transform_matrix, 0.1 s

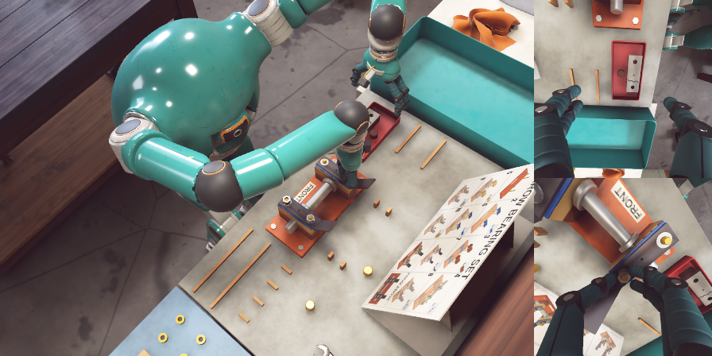R 471 48 101, 0 1 -100, -72 69 1, 17, tips 0 -18 145, 12 16 146, -12 17 147. L 421 236 175, -1 0 -100, -100 4 1, 115, tips 0 66 145, 12 -65 147, -12 -65 147. Base. Camera 816 -483 1209, -39 32 -86, 76 64 -11
right matrix: -0.691 -0.723 -0.004 0.471 -0.723 0.691 0.009 0.048 -0.003 0.009 -1.000 0.101; gripper: 0.017; thumb: 0.000 -0.018 0.145; index: 0.012 0.016 0.146; middle: -0.012 0.017 0.147
left matrix: -0.040 -0.999 -0.005 0.421 -0.999 0.040 0.003 0.236 -0.002 0.006 -1.000 0.175; gripper: 0.115; thumb: 0.000 0.066 0.145; index: 0.012 -0.065 0.147; middle: -0.012 -0.065 0.147
base: 0.000 0.000 0.000

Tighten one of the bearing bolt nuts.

right matrix: -0.689 -0.725 -0.004 0.471 -0.725 0.689 0.010 0.049 -0.004 0.010 -1.000 0.101; gripper: 0.025; thumb: 0.000 -0.022 0.146; index: 0.012 0.019 0.147; middle: -0.012 0.018 0.147
left matrix: -0.040 -0.999 -0.005 0.421 -0.999 0.040 0.002 0.236 -0.002 0.006 -1.000 0.175; thumb: 0.000 0.067 0.145; index: 0.012 -0.066 0.146; middle: -0.012 -0.066 0.147
